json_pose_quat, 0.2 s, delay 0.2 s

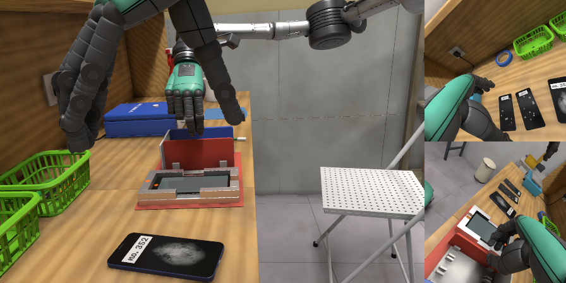R 527 -369 105, 2 3 -100, 21 98 3, 11, tips 15 34 124, 24 60 125, 6 60 125, -10 40 66, -21 39 59. L 598 39 241, 0 0 -100, -100 0 0, 96, tips 15 12 123, 21 -106 124, 4 -106 125, -13 -107 122, -28 -104 102. Base. Camera 600 300 312, -14 -93 -34, -98 18 -7
{"right": {"position": [0.527, -0.369, 0.105], "rotation": [0.007, 0.106, 0.994, 0.015], "gripper": 0.011, "thumb": [0.015, 0.034, 0.124], "index": [0.024, 0.060, 0.125], "middle": [0.006, 0.060, 0.125], "ring": [-0.010, 0.040, 0.066], "little": [-0.021, 0.039, 0.059]}, "left": {"position": [0.598, 0.039, 0.241], "rotation": [0.000, 0.707, -0.707, 0.000], "gripper": 0.096, "thumb": [0.015, 0.012, 0.123], "index": [0.021, -0.106, 0.124], "middle": [0.004, -0.106, 0.125], "ring": [-0.013, -0.107, 0.122], "little": [-0.028, -0.104, 0.102]}, "base": [0.000, 0.000, 0.000]}

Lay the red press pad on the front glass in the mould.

{"right": {"position": [0.526, -0.369, 0.086], "rotation": [0.004, 0.107, 0.994, 0.018], "little": [-0.021, 0.038, 0.059]}}
